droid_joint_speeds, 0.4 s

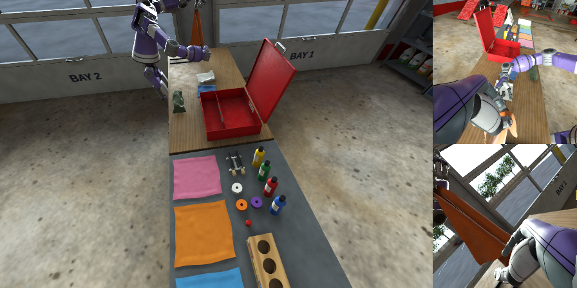R joints 67 57 -78 79 163 -66 -26, 404 -144 1050, -61 77 -20, 79 62 0, 13, tips 15 27 124, 15 67 125, 6 43 74, -10 40 66. L joints 103 22 -52 69 115 -107 11, 424 39 1306, -63 -6 -77, -39 89 25, 0, tips 16 -41 123, 18 -54 124, 6 -45 63, -10 -43 55. Torso joints 520. Base. Camera 262 -1851 1734, 10 64 -76, 98 -18 -2

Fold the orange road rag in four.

[-0.25, 0.19, 0.20, 0.34, 0.04, 0.44, 0.01, 0.86, 0.000, 0.000, 0.000, 0.000, 0.000, 0.000, 0.000, 0.000, 0.000, 0.000, 0.000, 0.000, -0.01, 0.27, -0.06, 0.36, -0.04, 0.32, 0.46, 1.00, 0.000, 0.000, 0.000, 0.000, 0.000, 0.000, 0.000, 0.000, 0.000, 0.000, 0.000, 0.000, -0.001, 0.000, 0.000, 0.000]
